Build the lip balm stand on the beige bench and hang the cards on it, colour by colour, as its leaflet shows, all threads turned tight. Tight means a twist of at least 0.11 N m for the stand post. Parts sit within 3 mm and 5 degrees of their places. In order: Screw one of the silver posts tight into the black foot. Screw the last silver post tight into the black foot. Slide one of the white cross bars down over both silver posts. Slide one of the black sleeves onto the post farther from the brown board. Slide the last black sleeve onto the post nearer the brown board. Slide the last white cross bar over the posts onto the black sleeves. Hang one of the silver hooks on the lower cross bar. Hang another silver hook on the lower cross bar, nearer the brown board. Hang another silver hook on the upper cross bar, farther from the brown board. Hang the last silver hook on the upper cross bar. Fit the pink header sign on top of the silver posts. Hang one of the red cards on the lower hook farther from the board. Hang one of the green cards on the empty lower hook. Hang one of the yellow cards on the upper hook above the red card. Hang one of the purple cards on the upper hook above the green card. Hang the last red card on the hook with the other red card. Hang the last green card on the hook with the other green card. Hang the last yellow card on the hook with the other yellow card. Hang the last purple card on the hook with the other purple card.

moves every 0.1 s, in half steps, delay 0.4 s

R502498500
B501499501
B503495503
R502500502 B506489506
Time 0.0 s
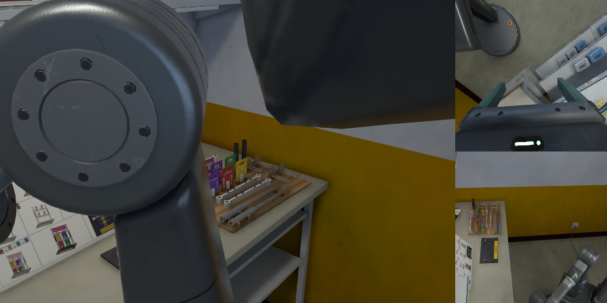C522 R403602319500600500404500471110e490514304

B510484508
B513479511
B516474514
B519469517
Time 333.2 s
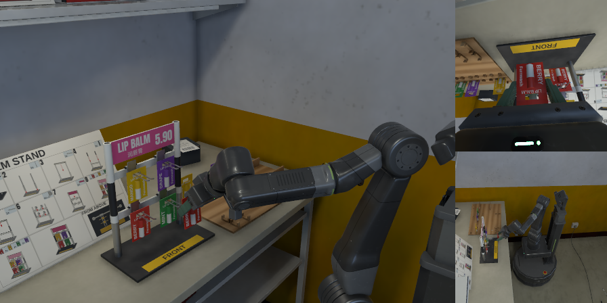C522 R479644493451574546432500427059e600589470

R468510491502498504500
R486504498502498502500
R496500500
hold
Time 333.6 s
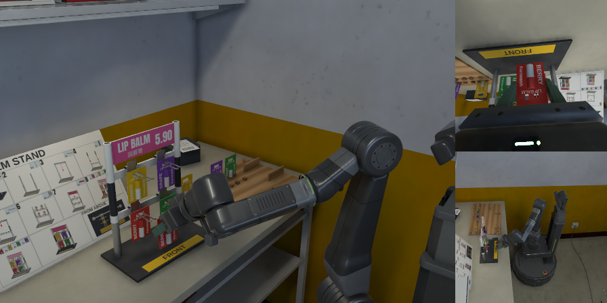C522 R465651482447569548433500425059e585587468

hold
hold
hold
hold
hold
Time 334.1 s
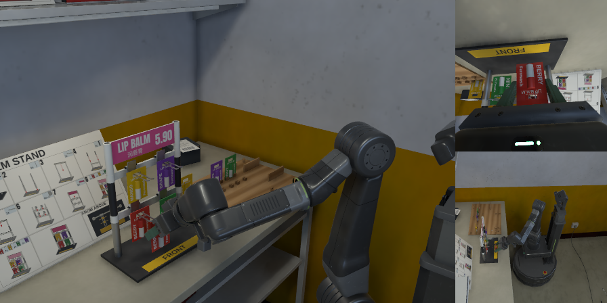C522 R462652481445568548434500425059e580587467

hold
R502498502
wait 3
R492500508500500502500
R483500517
R477502523
R475504523502502502500
R475506523
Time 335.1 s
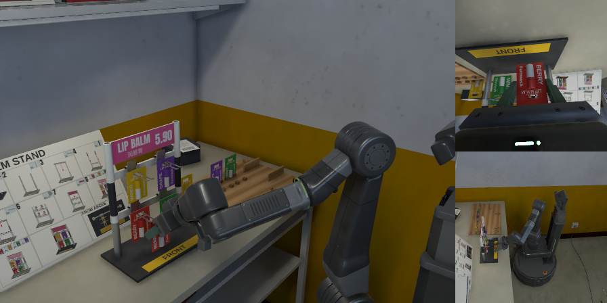C522 R462651481445568548434500425059e581587467

R475504525500500500500
R479502519
R488504514
R496502508
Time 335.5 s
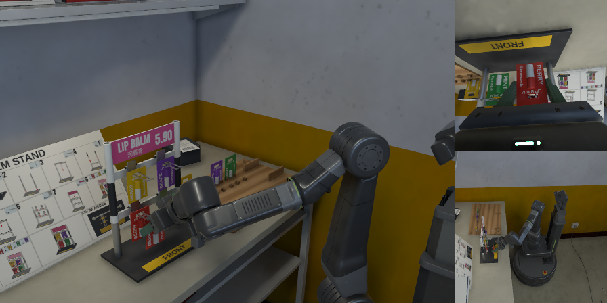C522 R457652485445567549434500425059e576588466

hold
hold
hold
hold
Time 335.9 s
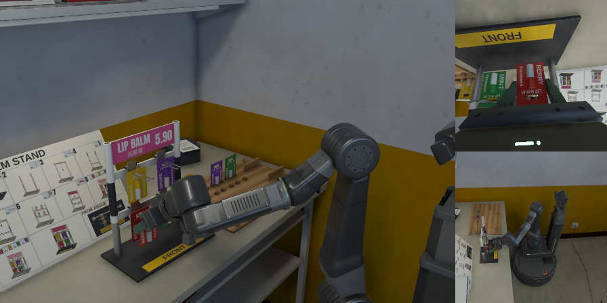C522 R452653490445567549434500425059e572588465

R500500500
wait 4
R500500498
hold
hold
hold
R502500500500500500510
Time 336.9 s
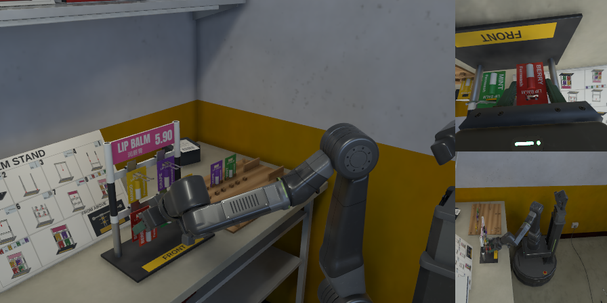C522 R452653490445567549434500425059e572588465

hold
hold
hold
hold
hold
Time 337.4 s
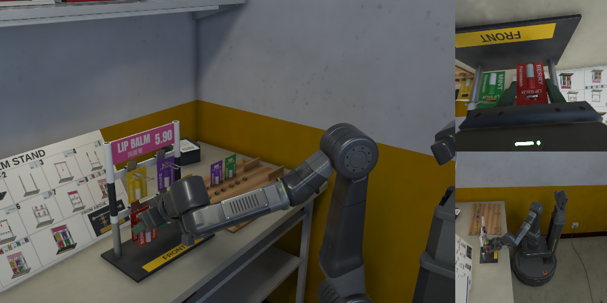C522 R452654489445567549434500425059e572588465

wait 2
R508490494
R516482487
R535476471
R551476460500500500496
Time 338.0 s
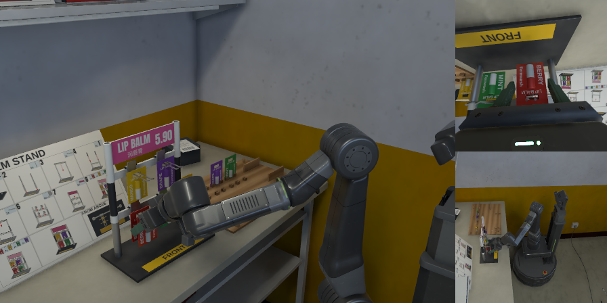C522 R452654489445567549434500425069e572588465

R561486464
R563500484500500498500
R567512520498500496500
R568516554498500494500
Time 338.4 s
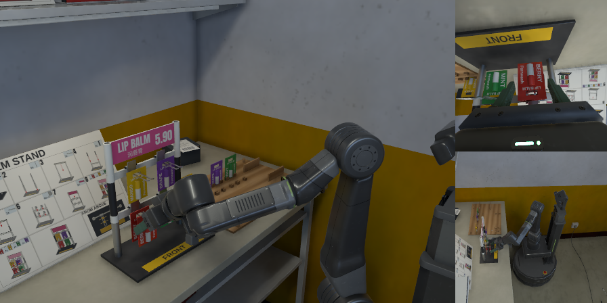C522 R456651486445567549434500425069e576588466

R566516574498500494500
R559516582496500494500
R551512590
R547508594500500496500
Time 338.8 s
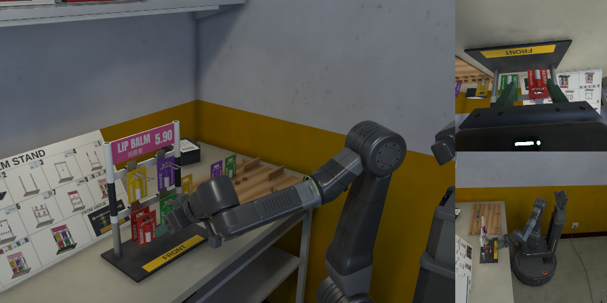C522 R470650483445568549434500425065e589588469

R543506593
R537502595500502498500
R533498599
R531496601
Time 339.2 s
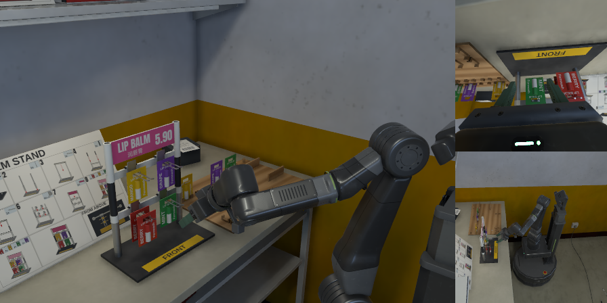C522 R483653501447571547434501425065e602589469

R531496601
R529494601
R527494601502502500500
R529494601
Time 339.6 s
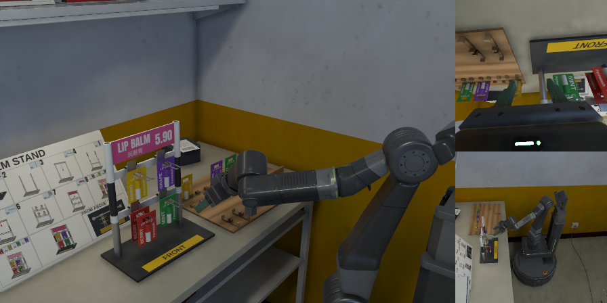C522 R491654522449572547434502425065e604590463

R529494601502502502500
R529494601
R531494601
R531494601502500502500
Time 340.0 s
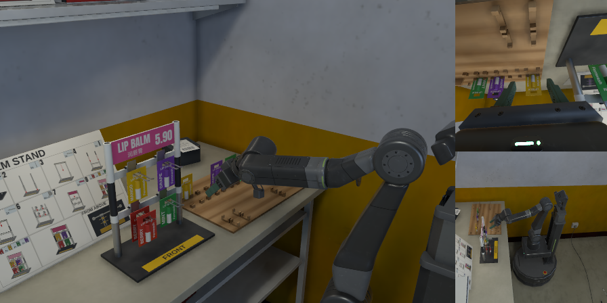C522 R498653544449572547434502425065e597589460

R531496599502500504500
R531496597
R531494595502500502500
R529496589502500504500
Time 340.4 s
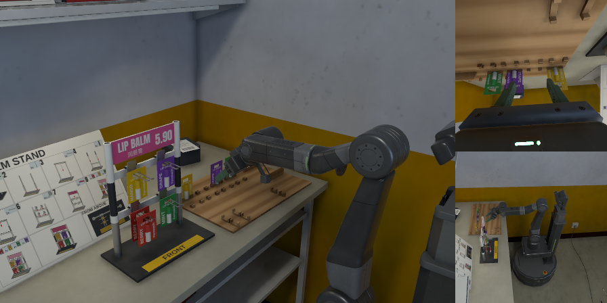C522 R504652566448571548433502425065e586587465

R524496571
R518496549
R511498526
R504498512
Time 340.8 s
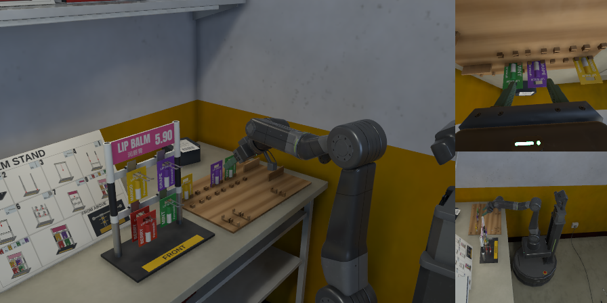C522 R511651588446569548434501425065e578588476

R500498504
R500498500500498500500
hold
hold
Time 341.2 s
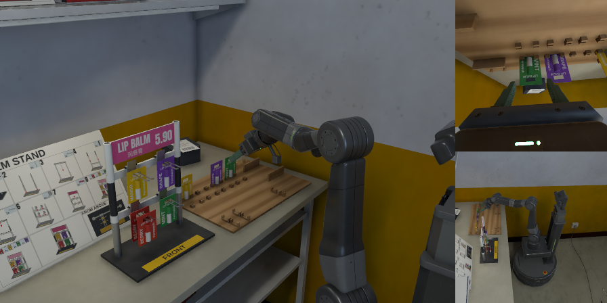C522 R515651600445568548434500425065e575589485

hold
hold
R500500496
R500500494
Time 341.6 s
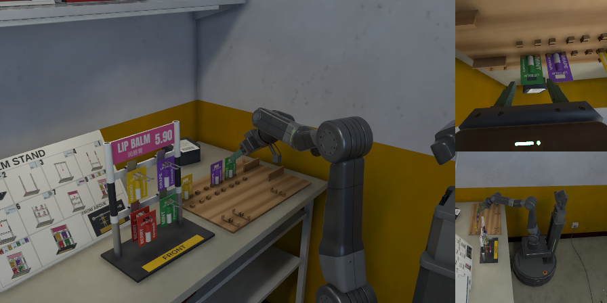C522 R515650601445568548434500424065e574589485

hold
R500498498
hold
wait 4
R496506502
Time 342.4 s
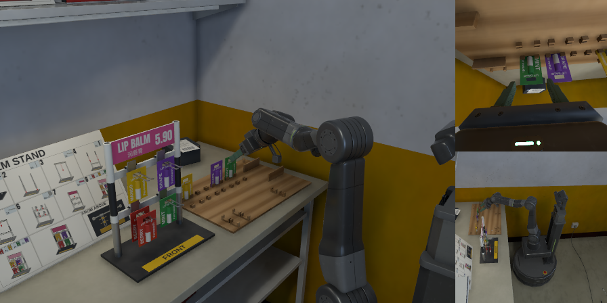C522 R515650600445568548434500424065e575589485

R490516508
R481528515
R477534519
R477536519
R479532517
R484526513
R488518510
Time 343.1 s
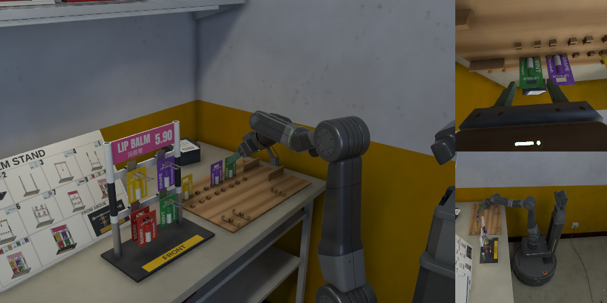C522 R513654602445568548434500424065e573590488

hold
R498500498
R500498498500502500496
hold
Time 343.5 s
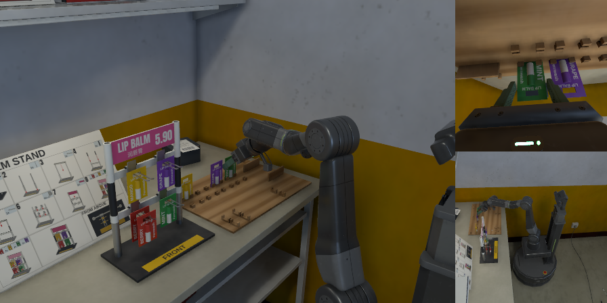C522 R508662606445568548435500424065e569592494

hold
hold
R500498498500498500496
hold
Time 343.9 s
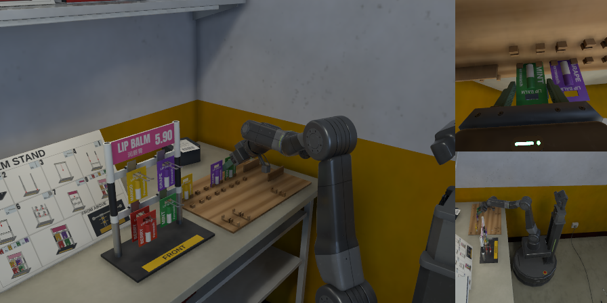C522 R507663607445568548434500425065e568592495

hold
hold
R502488498502502500496
R502474498
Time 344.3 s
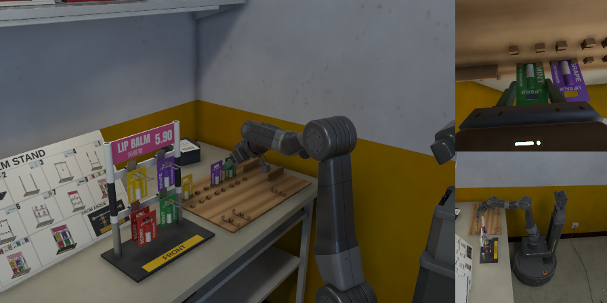C522 R507663607445569548434500425059e568592495

R502458496
R506446494500500498500
R520440487500506494500
R533442475502510488500
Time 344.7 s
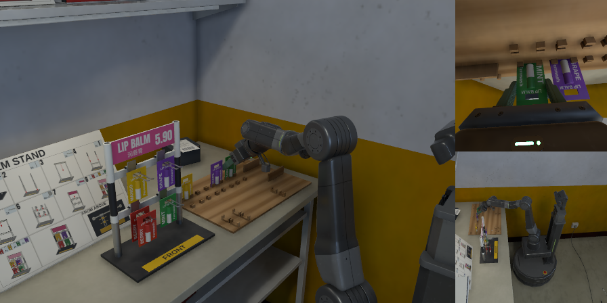C522 R507661607445568548434500425059e568592495

R526460449502510488500
R510480428500508490500
R497492412498506492500
R489498402498504494500
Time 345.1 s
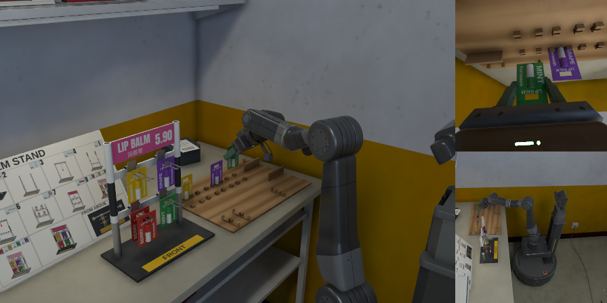C522 R510650605449570550432503427059e570591491

R485502399498502496500
R483506399498502496500
R479508401498502498500
R479508401496502498500
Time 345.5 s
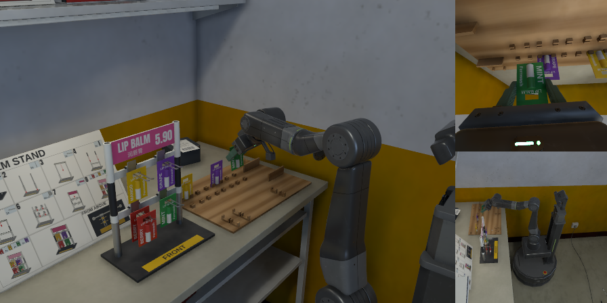C522 R512646589457573553428508431059e576588477

R479508401
R477510401498500498500
R475510401496500498500
R475510403496500498500
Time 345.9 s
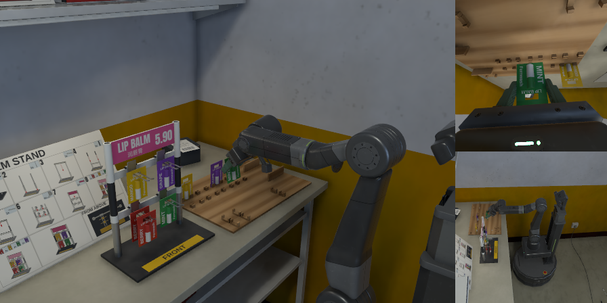C522 R508647567460575553427509432059e586587465

R473510403
R469510403498500500500
R465510405
R463510407498498502500
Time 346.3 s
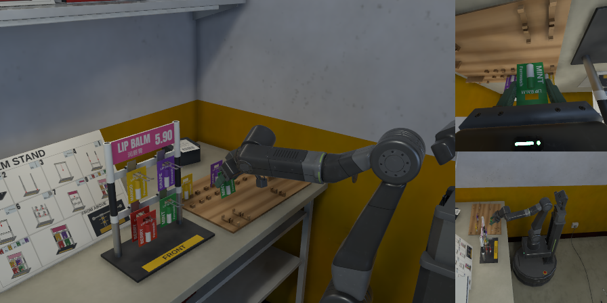C522 R503649545462576552426509433059e597589460

R459508407498496506500
R453508410498494508500
R445504418500490510500
R440502430502488512500
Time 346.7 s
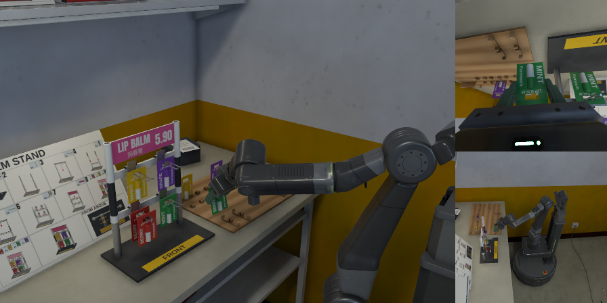C522 R497651523462576552426509433059e604589463

R446500452502488514500
R455498473502490514500
R470498487502494510500
R486498496502496504500
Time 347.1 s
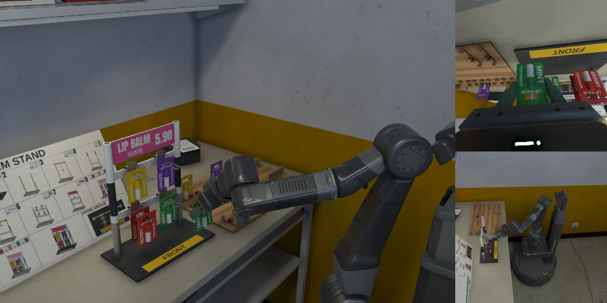C522 R486652504454573551429505429059e602589468

hold
hold
hold
hold
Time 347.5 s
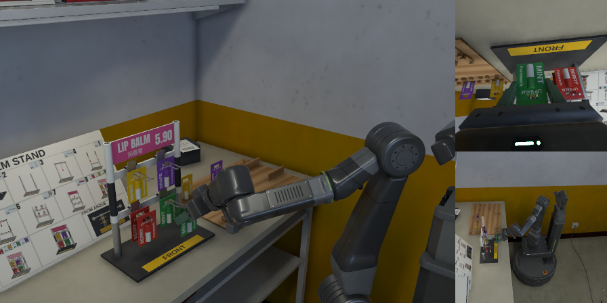C522 R478652499446568549433500426059e598588469

R500500502
R500500504
hold
hold
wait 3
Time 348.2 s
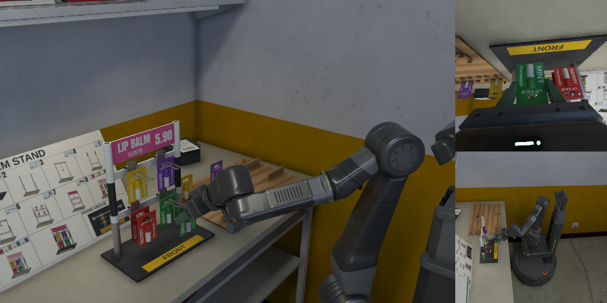C522 R478652499445568549434500425059e598588469

hold
R492500510
R481502517
R477504523500500502500
R475504523
R473504525
R473504523
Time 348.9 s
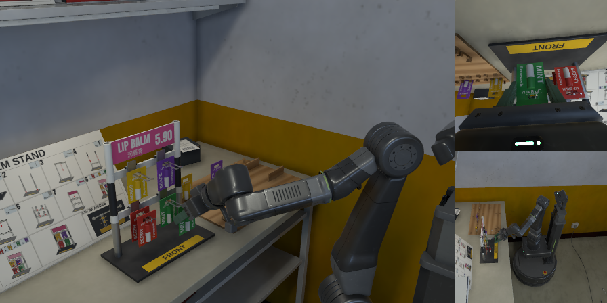C522 R476652500445568549434500425059e597588469

R479504519
R486504514
hold
hold
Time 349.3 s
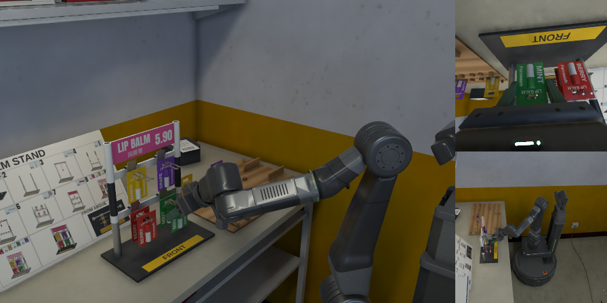C522 R471653506445568549434500425059e591588468

hold
hold
hold
hold
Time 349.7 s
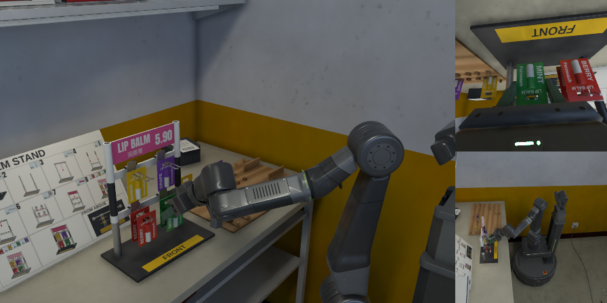C522 R468654508445568549434500425059e587587467

hold
R500500500500500500510
hold
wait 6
R508490494
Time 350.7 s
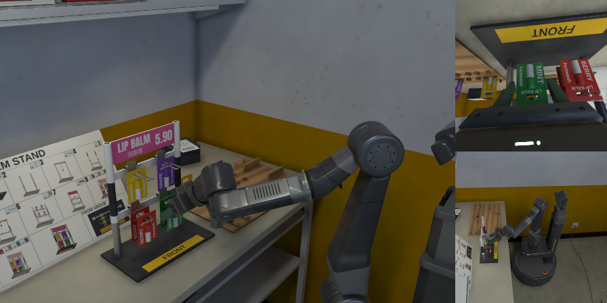C522 R468654508445568549434500425069e587587467

R518480487
R537476469
R551478458500500498496
R557488466
R556500488500502496500
R551510528498504492500
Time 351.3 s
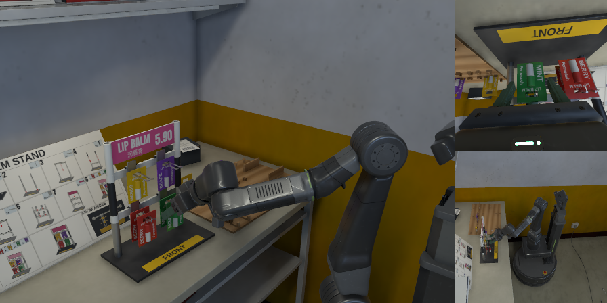C522 R470652506445568549434500425069e589588468

R544516565498506488500
R533516589498506488500
R523514599498504492500
R509510604498504496500
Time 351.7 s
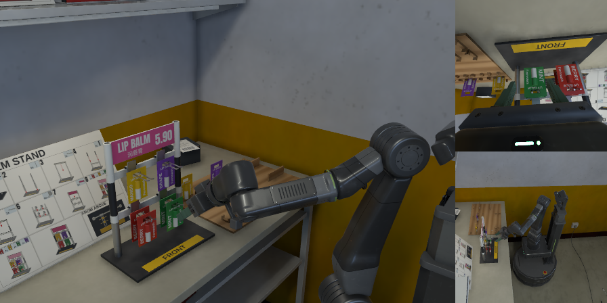C522 R482649500446568549433501425065e602589470

R495504606500502500500
R481500605502500504500
R473496603502498508500
R467494599502496510500
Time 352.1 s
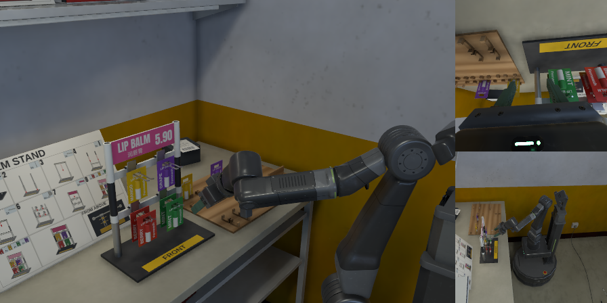C522 R489652517453573550431505428065e603589465

R465490591502496510500
R468490573502496506500
R474490553504496504500
R485494532
